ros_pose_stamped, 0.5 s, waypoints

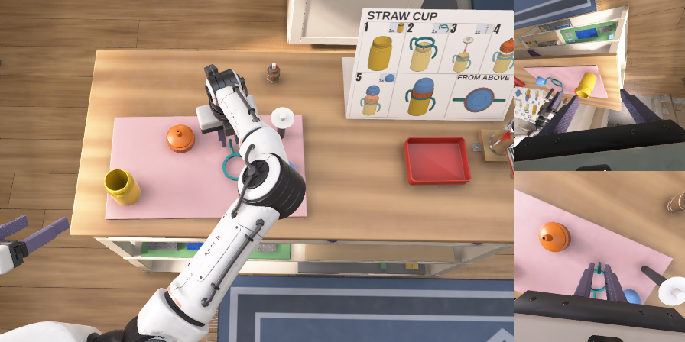R 464 -523 62, 0 0 -100, -14 -99 0, 25. L 389 -74 185, 41 -56 -72, 48 81 -35, 100. Camera -8 -388 1177, 31 -14 -94, -39 -92 0
right_pose: {position: {x: 0.4642, y: -0.5226, z: 0.0616}, orientation: {x: -0.997, y: 0.071, z: 0.001, w: 0.000}}
right_gripper: {position: 0.0245}
left_pose: {position: {x: 0.3893, y: -0.0742, z: 0.1852}, orientation: {x: 0.187, y: 0.909, z: -0.248, w: 0.276}}
left_gripper: {position: 0.1000}

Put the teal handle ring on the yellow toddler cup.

right_pose: {position: {x: 0.4645, y: -0.5223, z: 0.0450}, orientation: {x: -0.998, y: 0.070, z: -0.002, w: 0.000}}
left_pose: {position: {x: 0.3892, y: -0.0742, z: 0.1851}, orientation: {x: 0.187, y: 0.909, z: -0.248, w: 0.276}}
